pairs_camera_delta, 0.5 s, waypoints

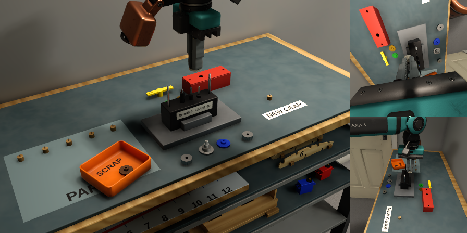R 43 -117 833, 2 83 56, 49 48 -73, 7. Camera 520, -2 -83 -56

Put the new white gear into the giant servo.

position x=+8 y=+34 z=-7 rotation rx=+0.1 ry=-0.4 rz=-0.3 grip=-7
